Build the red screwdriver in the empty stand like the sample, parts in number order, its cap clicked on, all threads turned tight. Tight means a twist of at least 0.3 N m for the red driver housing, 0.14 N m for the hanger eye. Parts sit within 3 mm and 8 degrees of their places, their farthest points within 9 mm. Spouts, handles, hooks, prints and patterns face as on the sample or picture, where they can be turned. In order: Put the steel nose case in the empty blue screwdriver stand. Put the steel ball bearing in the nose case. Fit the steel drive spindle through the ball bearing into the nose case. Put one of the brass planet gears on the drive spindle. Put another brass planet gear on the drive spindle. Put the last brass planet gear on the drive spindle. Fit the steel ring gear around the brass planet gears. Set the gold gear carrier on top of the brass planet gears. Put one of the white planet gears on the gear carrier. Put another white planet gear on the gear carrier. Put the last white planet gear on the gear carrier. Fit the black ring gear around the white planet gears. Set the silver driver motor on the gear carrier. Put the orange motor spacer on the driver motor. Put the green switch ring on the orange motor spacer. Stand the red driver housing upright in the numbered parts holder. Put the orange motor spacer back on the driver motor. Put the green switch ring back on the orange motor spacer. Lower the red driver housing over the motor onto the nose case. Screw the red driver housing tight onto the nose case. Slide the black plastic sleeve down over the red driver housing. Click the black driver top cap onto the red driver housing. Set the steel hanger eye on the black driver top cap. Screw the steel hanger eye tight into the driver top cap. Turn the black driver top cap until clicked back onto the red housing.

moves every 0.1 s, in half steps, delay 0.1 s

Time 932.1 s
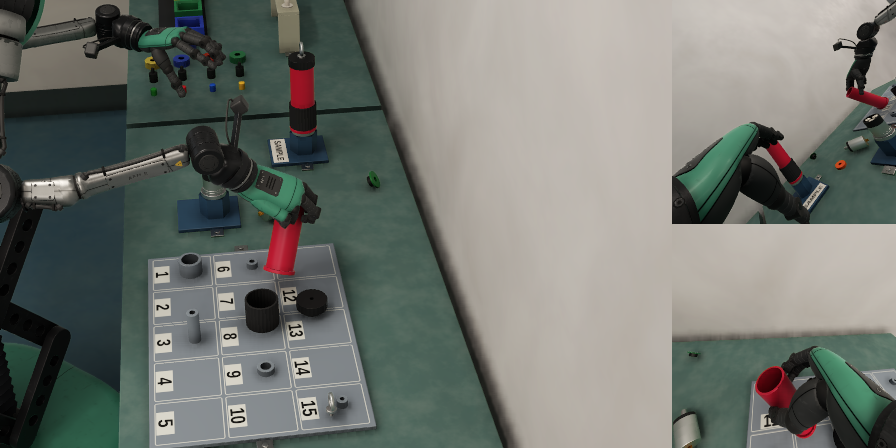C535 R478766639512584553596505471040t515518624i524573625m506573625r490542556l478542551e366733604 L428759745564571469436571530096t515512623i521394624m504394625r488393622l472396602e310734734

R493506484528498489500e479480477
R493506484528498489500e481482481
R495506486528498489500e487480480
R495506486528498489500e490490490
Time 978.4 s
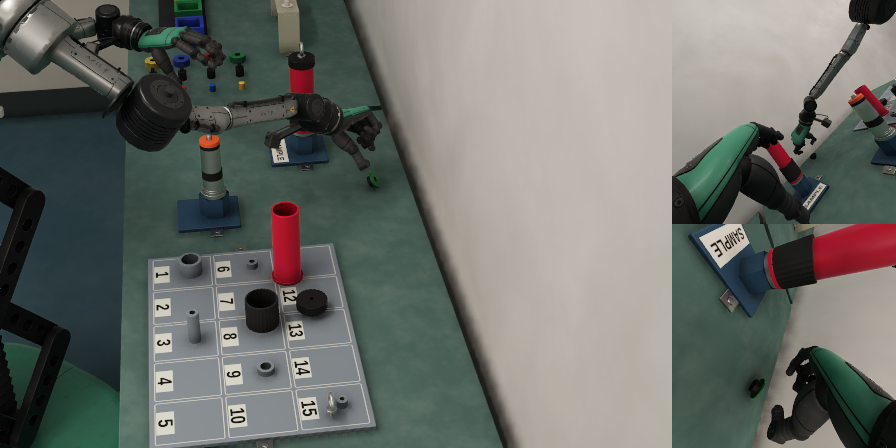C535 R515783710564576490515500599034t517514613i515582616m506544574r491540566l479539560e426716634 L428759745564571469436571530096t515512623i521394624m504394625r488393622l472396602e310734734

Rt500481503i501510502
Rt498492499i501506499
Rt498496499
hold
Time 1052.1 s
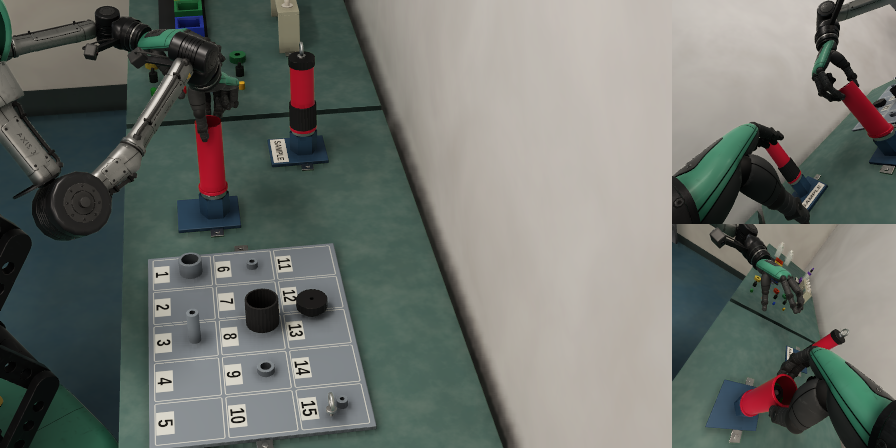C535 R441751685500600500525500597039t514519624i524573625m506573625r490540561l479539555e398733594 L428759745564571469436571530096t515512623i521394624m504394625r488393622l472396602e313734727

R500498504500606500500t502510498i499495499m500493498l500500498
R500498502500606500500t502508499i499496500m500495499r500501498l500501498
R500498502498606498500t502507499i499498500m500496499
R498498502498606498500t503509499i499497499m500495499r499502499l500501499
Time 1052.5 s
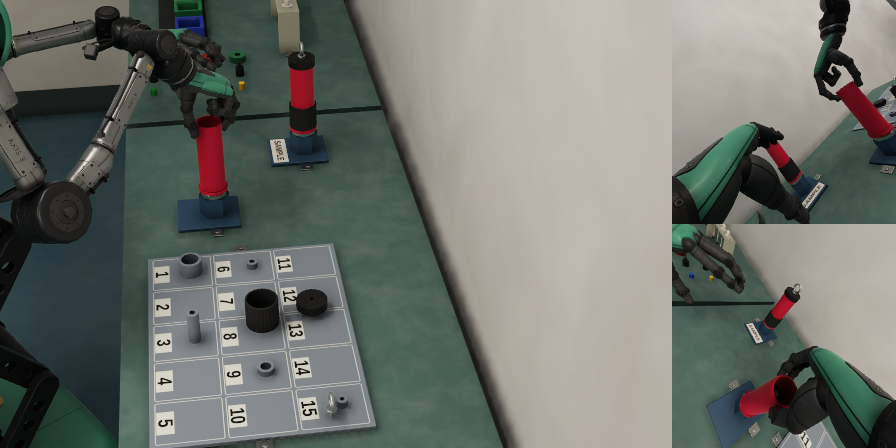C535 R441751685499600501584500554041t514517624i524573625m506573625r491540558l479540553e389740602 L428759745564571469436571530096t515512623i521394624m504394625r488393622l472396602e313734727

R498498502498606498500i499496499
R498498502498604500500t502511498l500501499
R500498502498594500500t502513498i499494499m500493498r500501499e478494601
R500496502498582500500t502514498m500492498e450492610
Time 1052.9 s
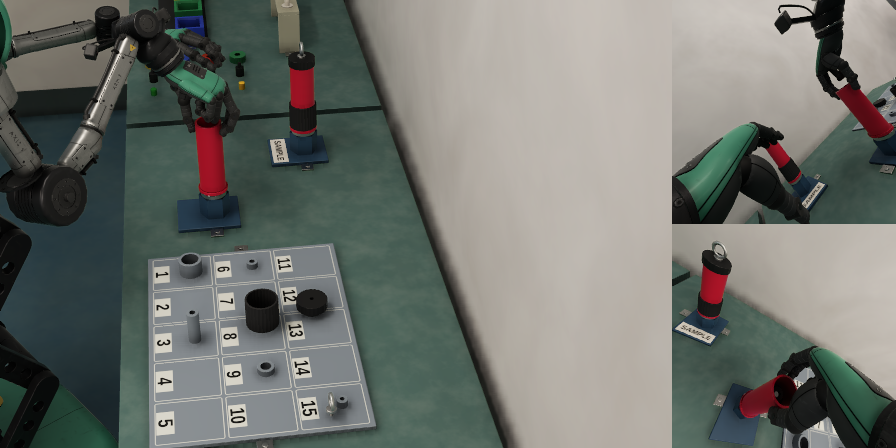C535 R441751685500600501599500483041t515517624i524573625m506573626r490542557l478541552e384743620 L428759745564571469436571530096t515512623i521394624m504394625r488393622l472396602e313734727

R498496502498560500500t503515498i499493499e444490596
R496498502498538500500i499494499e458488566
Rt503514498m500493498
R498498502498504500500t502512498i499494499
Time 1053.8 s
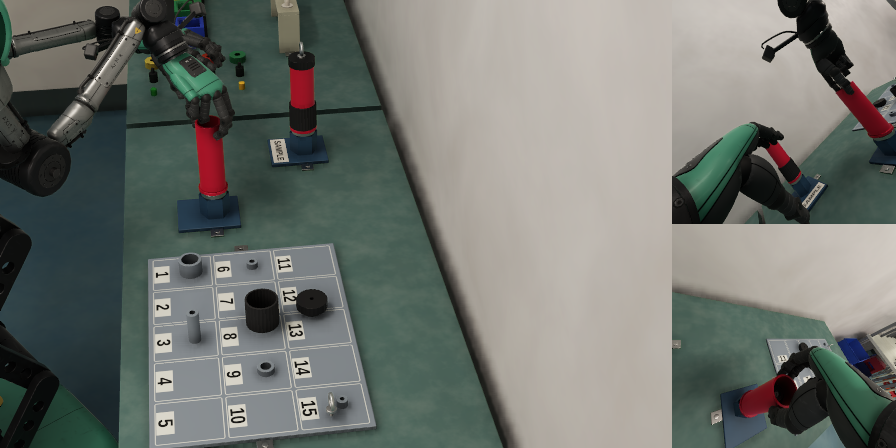C535 R441751685500600500581500441041t515518624i524573625m506574626r490543556l478542551e374741638 L428759745564571469436571530096t515512623i521394624m504394625r488393622l472396602e313734727

R500498500500492500500t500500501i499500500m500499500
R500496500500482500500t500499500i499501500m500501500e513506477
R500498500500470500500t500499500i500502500m500502500e525508461
R500500500500456500500t500498500i500502500m500502500e534510441
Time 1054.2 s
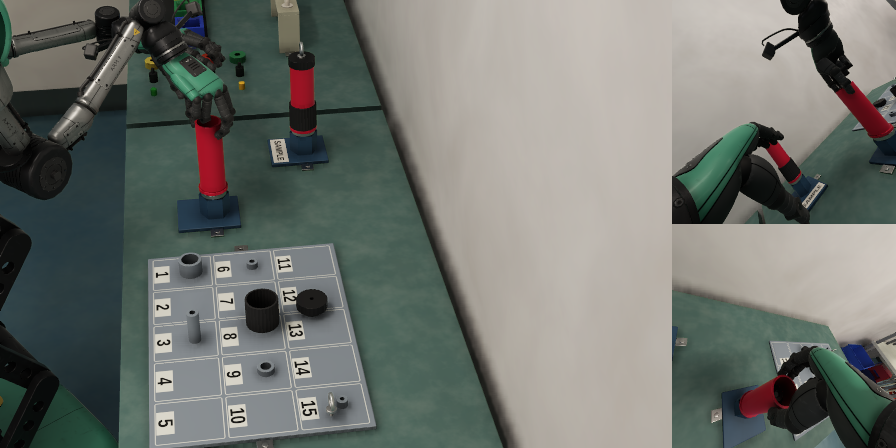C535 R441751685500600500585500448044t515516625i523574625m506575626r490543556l478542551e375741636 L428759745564571469436571530096t515512623i521394624m504394625r488393622l472396602e313734727

R498500500500440502500t500497500i500503500m500502500
R498500500500424502500t500496500i500505500m500505500r500499502l500500502e521510423
R498500500500412502500t500498500r500498506l500499503e536500403
R500500500500404500500r500500505l501497504
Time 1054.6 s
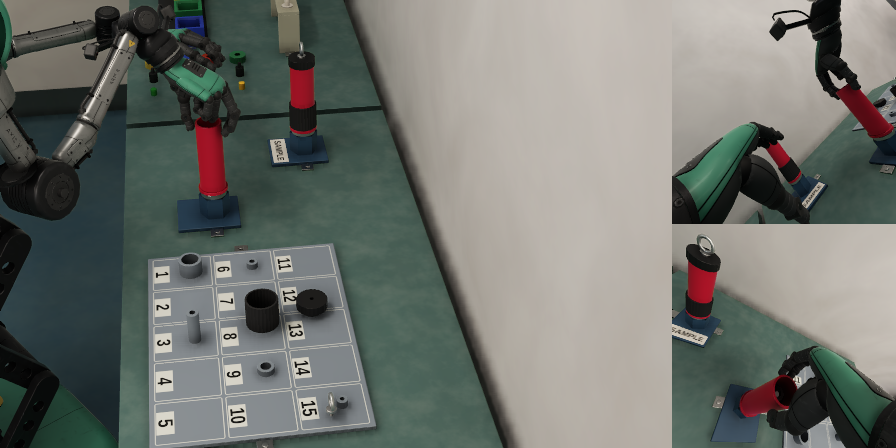C535 R441751685500600500600500491051t515513624i524579625m506579626r490542557l478541552e380743623 L428759745564571469436571530096t515512623i521394624m504394625r488393622l472396602e313734727

R500498498502398502500m500501499r500499503l501498505
R498500498502398502500r500500502l500500503e531484415
R498500500502398502500r500500502l500500503
R500500500502400502500r500500502
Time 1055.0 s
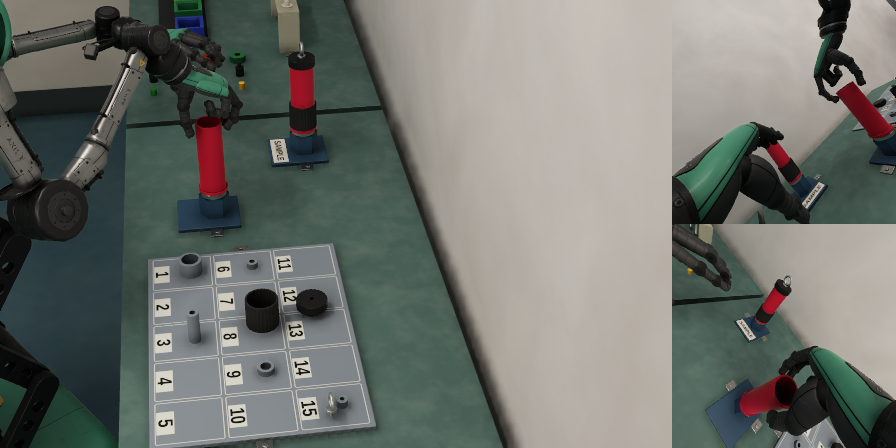C535 R441751685500600499582501558053t515512624i524580625m506581625r490541562l478539557e387741604 L428759745564571469436571530096t515512623i521394624m504394625r488393622l472396602e313734727

R502498498502400502500r500500502
R502498498502400502500l501500501
R502498498502400502500r500500502e550466492
R504498498502400502500r500499501l500500501
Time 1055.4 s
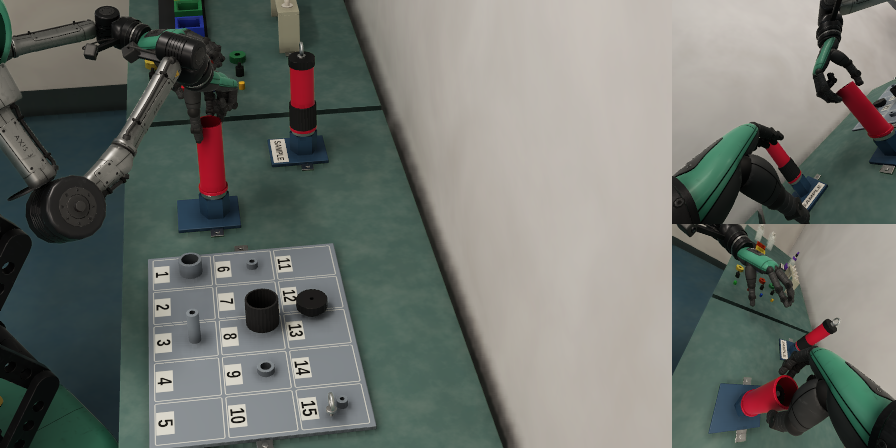C535 R440751685500600499524501597053t515512625i524580625m506581625r490541565l479539559e397734594 L428759745564571469436571530096t515512623i521394624m504394625r488393622l472396602e313734727

R504498498502398502500r500499501
R502500500502404502500
R502500500502412502500
R502498500500430502500
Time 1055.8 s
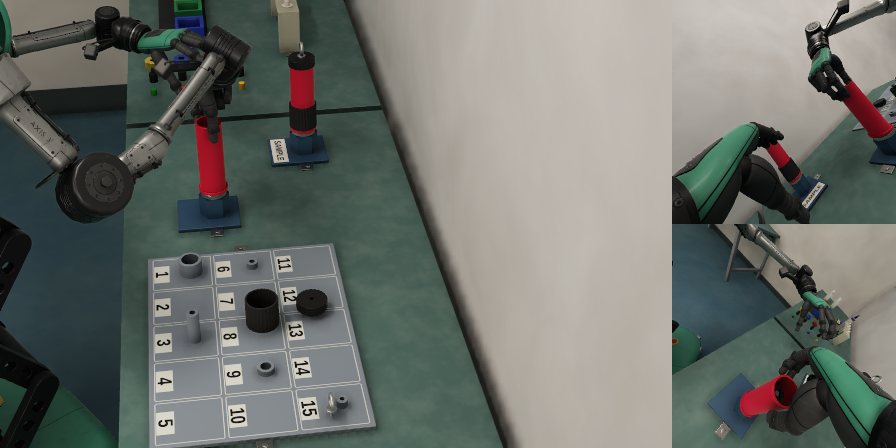C535 R441751685500600500456500590053t515512625i524580625m506581625r490540566l478539560e408728598 L428759745564571469436571530096t515512623i521394624m504394625r488393622l472396602e313734727

R502498498500452502500
R500498500500474500500
hold
hold
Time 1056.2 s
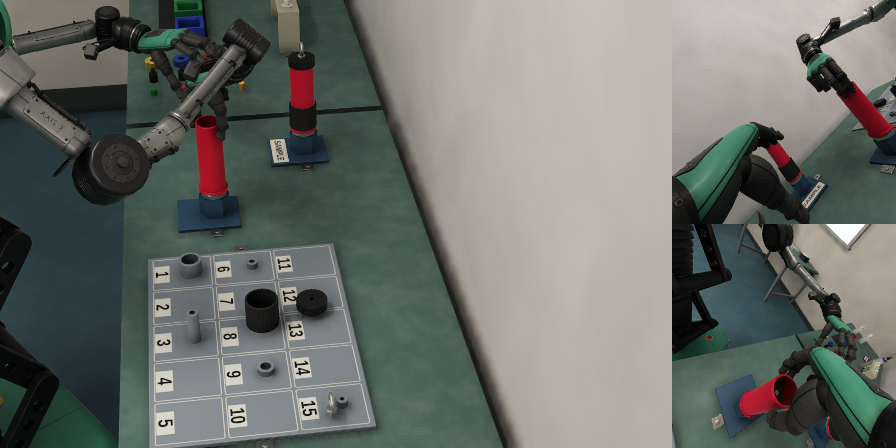C535 R441751685500600500431500572053t515512625i524580625m506581625r490540566l478539560e413724605 L428759745564571469436571530096t515512623i521394624m504394625r488393622l472396602e313734727

hold
R500500500500506500500t500503500i500497500m500498500
R500500500500512500500t500505500i500495500m500495500
R500500498500520500500t500505500i500495500
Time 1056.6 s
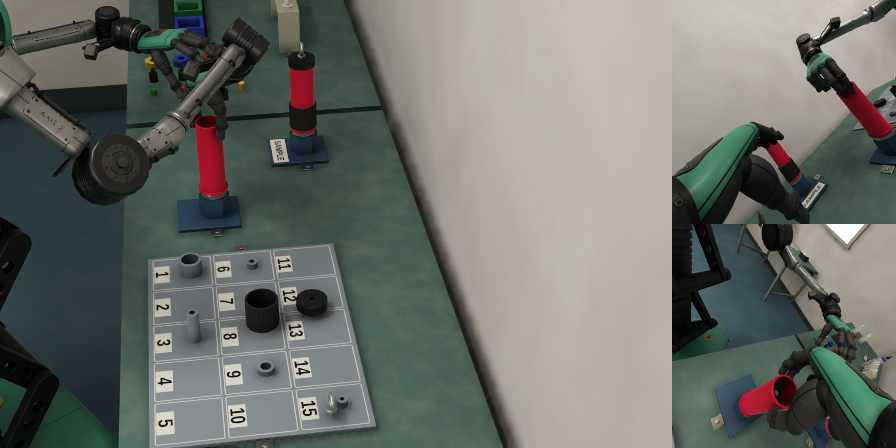C535 R441751685500600500433500574050t515514625i524579625m506580625r490540566l478539560e413724605 L428759745564571469436571530096t515512623i521394624m504394625r488393622l472396602e313734727

R500500498500528500500t500505500i500495500m500495500
R498500500500542500500t501500500i500499500m501500500e477518479
R498500500500556500500t502517497i499492499m500493498r500500499l501500499
R498500502500576500500t503534490i498484496m500485495r500500497l501500497
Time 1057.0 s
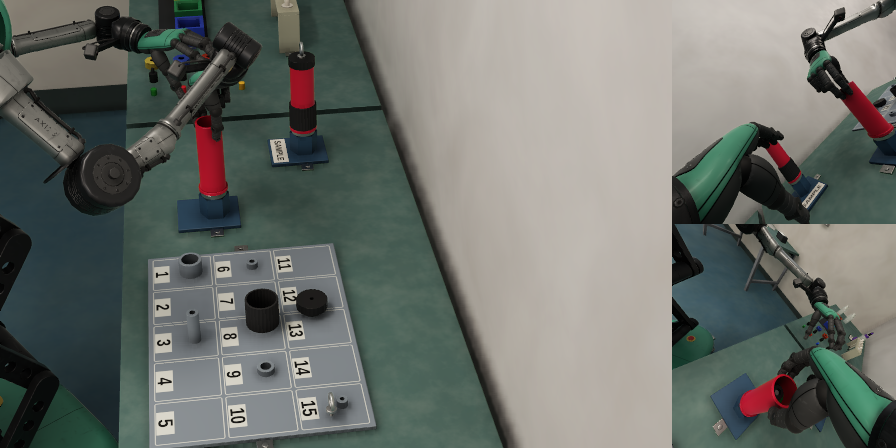C535 R441751685500600500452500588043t515517625i524575625m506576625r490540566l478539560e410726601 L428759745564571469436571530096t515512623i521394624m504394625r488393622l472396602e313734727

R500500502500594498500t504541485i498480495m499482494
R498498502500602498500t504535488i498483495m499485495r500500497l501500497e447532470
R498498502500604498500t504532490i498483496m499485496r500500497l501500497
R500498504500606500500t503526493i498486497m500487497r500500497
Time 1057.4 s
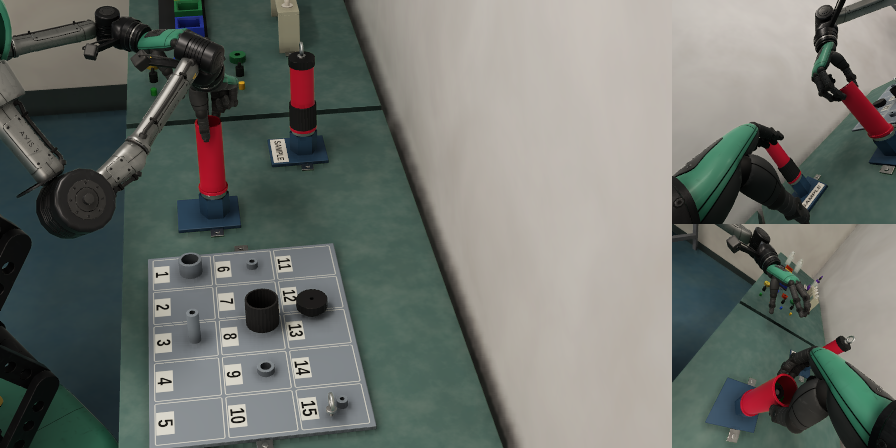C535 R441751685500600500516500599039t514520624i524573625m506574624r490540562l479539556e401731594 L428759745564571469436571530096t515512623i521394624m504394625r488393622l472396602e313734727

R500498504500606500500t502520495i499489498m501490498r500500497l500500498e449536530
R500498502500606498500t502515497i499492499m501493499r500500497l500500498
R500498502498606498500t502511498i499494499m500495499l500501498
R500498502498606498500t502508499i499495499m500496499r500501498
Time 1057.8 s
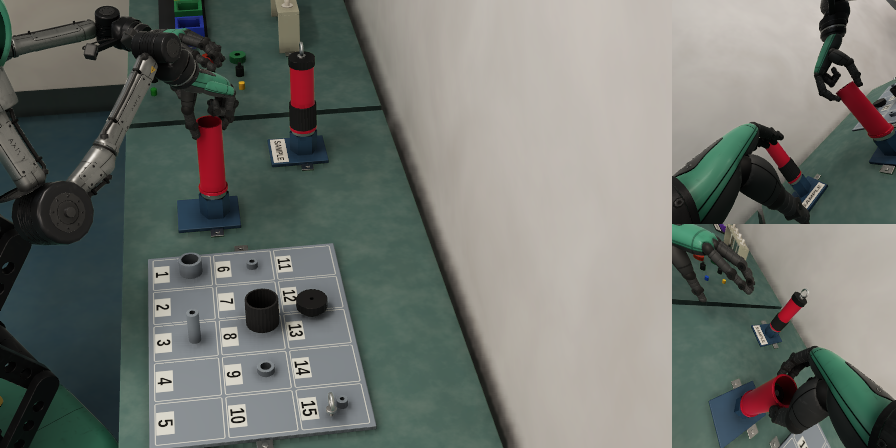C535 R441751685500600501578500562040t514519624i524574625m506574625r491540559l479539553e391739598 L428759745564571469436571530096t515512623i521394624m504394625r488393622l472396602e313734727

R500498502498606498500t502507499i499496499m500497499l500501499
R500498502498606500500t502511498i499495499m500496499r499501499l500501499
R500498502498604500500t502515497i499493499m500494498r499501499
R500498502498596500500t503519496i499491498m500492498l500501499e480494601
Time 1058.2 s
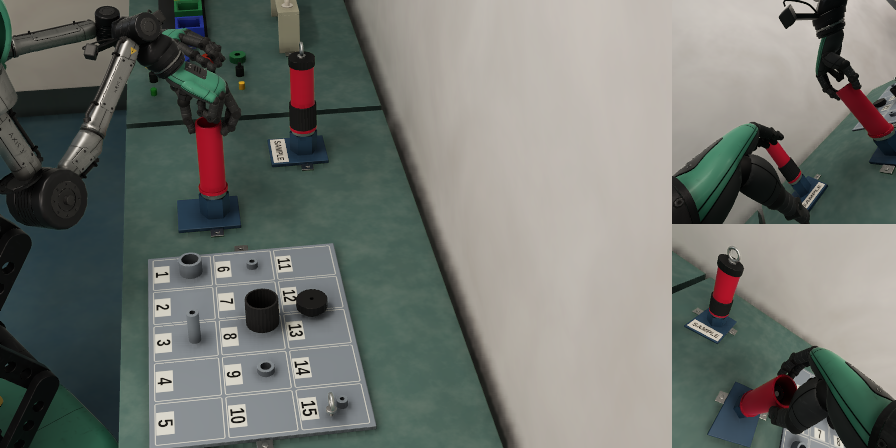C535 R441751685499600501600501493041t514518624i524573625m506574625r490541557l479541552e385743615 L428759745564571469436571530096t515512623i521394624m504394625r488393622l472396602e313734727

R500496502498582498500t503520496i499490498m500491498r500502499e450492610
R500496500498560500500e442490596
R498498500498536500500m500492498e456490568
R498498500498518500500t503519497i498491499
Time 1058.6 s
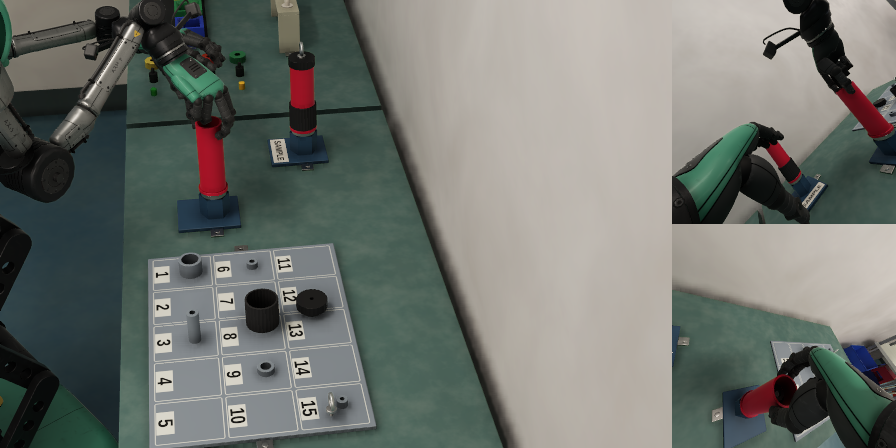C535 R441751685500600501583501444040t514519624i524573625m506574625r490543556l478541551e376742635 L428759745564571469436571530096t515512623i521394624m504394625r488393622l472396602e313734727

R498498500498506500500
Rt503517497m500493498
Rt502515497i499492498m500494498
Rt502510498i499495499m500496499
R500498502500494500500t500504500i500498500m500498500
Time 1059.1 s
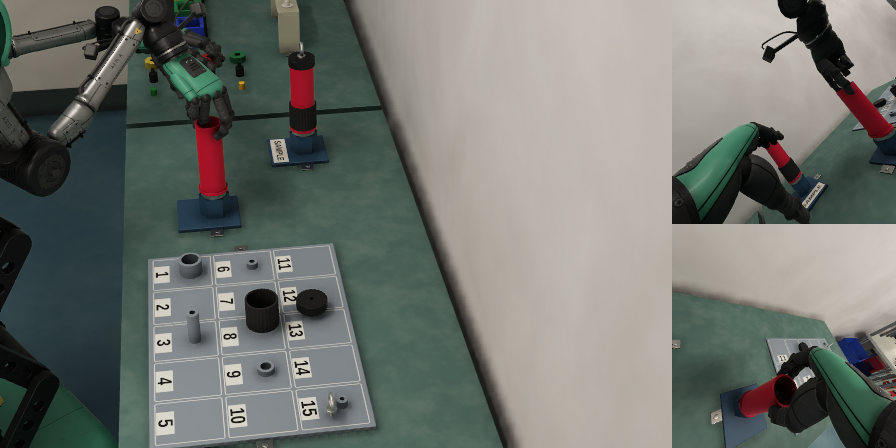C535 R441751685500600500580500441040t515519625i524573625m506574625r490543556l478541551e374741639 L428759745564571469436571530096t515512623i521394624m504394625r488393622l472396602e313734727

R500498502500486500500t500499500i500501500m500501500e509504484
R500498500500476500500t500499500i500501500e519506467
R500498500500464500500t500499500i500502500m500502500
R498498500500448500500t500498500i500502500m500502500
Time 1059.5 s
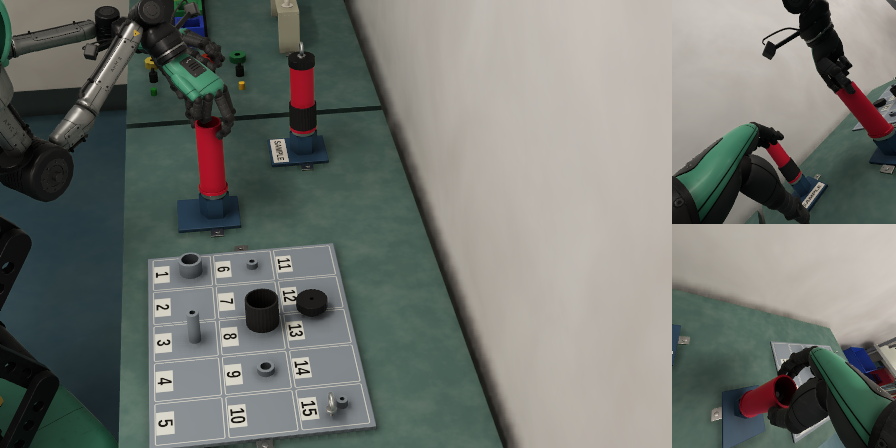C535 R441751685500600500587500451044t515517625i524575626m506576625r490543556l478541551e376742635 L428759745564571469436571530096t515512623i521394624m504394625r488393622l472396602e313734727

R498500500500432502500t500495500i500506500m500505500r500499501l500499501
R500500500500418502500t500496500r500498504l501498503e525510413
R500500500502406500500l500498505e552500388
R498500498502400500500r500499507
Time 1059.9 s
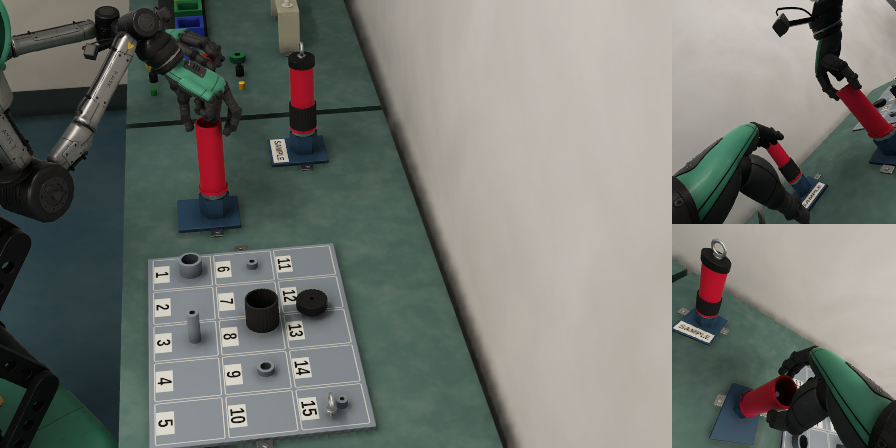C535 R441751685500600499600500499053t515512625i524581626m506581625r490541559l479540553e378744623 L428759745564570469436571530096t515512623i521394624m504394625r488393622l472396602e313734727

R498500498500398502500l500500502e548480398
R498498500500398502500t500501500r500500504l501500502
R498500500502400502500r500500502
R500500500502400502500l500500502
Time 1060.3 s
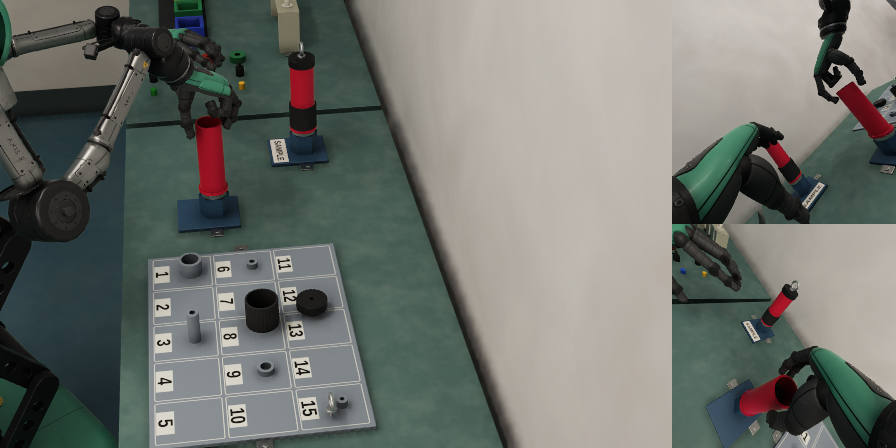C535 R441751685500600499576501565054t515512625i524581626m506581625r490540565l479539557e388740602 L428759745564571469436571530096t515512623i521394624m504394625r488393622l472396602e313734727

R502500498502400502500r500500501l500500502
R502498498502398502500
R502498498502400502500e554466500
R502498498500400502500
